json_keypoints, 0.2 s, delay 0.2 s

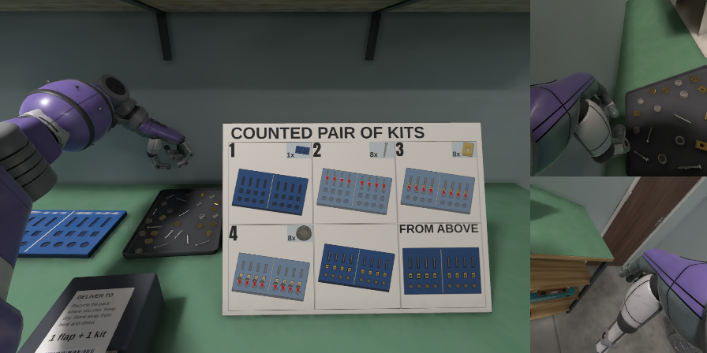R 332 -398 239, 18 0 -98, 98 0 18, 96, tips 15 -12 123, 21 106 124, 4 106 125, -13 107 122. L 448 657 93, 3 -1 -100, -93 36 -3, 5, tips 18 -32 106, 18 -62 108, 6 -44 74, -10 -40 66. Base. Head 45 27. Camera 194 65 369, 63 63 -45, 71 -71 0
{"right": {"points": [311.2, -398.1, 357.2, 275.1, -398.3, 228.8, 389.3, -397.9, 249.2], "thumb": [15.0, -12.1, 123.1], "index": [21.1, 105.7, 124.2], "middle": [4.0, 106.4, 125.3], "ring": [-12.5, 106.8, 121.6]}, "left": {"points": [444.3, 657.9, 212.9, 436.4, 661.2, 92.5, 459.8, 652.1, 93.3], "thumb": [17.7, -32.4, 106.4], "index": [18.2, -61.7, 107.6], "middle": [6.3, -43.6, 73.8], "ring": [-9.9, -40.3, 65.8]}, "base": [0.0, 0.0, 0.000], "head": [0.787, 0.463]}

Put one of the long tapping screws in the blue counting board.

{"right": {"points": [311.1, -398.3, 357.0, 275.0, -398.5, 228.7, 389.2, -398.0, 249.0], "thumb": [14.9, -12.0, 123.1], "index": [21.1, 105.6, 124.3], "middle": [3.9, 106.3, 125.3], "ring": [-12.6, 106.7, 121.6]}, "left": {"points": [430.9, 639.1, 212.0, 422.0, 638.9, 91.6, 449.7, 640.4, 92.7], "thumb": [17.7, -30.4, 106.4], "index": [18.2, -62.7, 107.6], "middle": [6.3, -43.6, 74.0], "ring": [-9.9, -40.3, 65.9]}}
